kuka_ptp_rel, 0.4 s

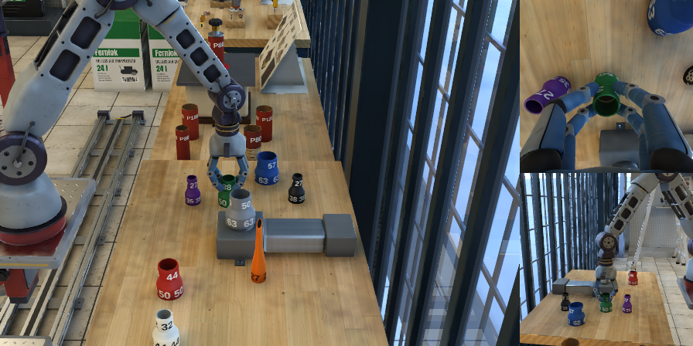R joints -24 31 115 0 33 24, 752 202 63, 1 0 -100, 100 1 1, 19, tips 18 -18 147, 18 17 148, -18 18 147, -18 -18 147. Torso joints 362. Camera 831 -1172 896, 0 86 -50, 100 1 1

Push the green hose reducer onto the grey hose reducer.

PTP_REL {A1 0.00, A2 -0.13, A3 -0.02, A4 0.00, A5 0.15, A6 0.00}
GRIP(0.4)
SET_thumb({thumb_x 0.1, thumb_y 9.0, thumb_z -4.6})
SET_index({index_x 0.0, index_y -13.6, index_z -6.9})
SET_middle({middle_x 0.0, middle_y -13.9, middle_z -6.7})
SET_ring({ring_x 0.0, ring_y 14.0, ring_z -7.0})
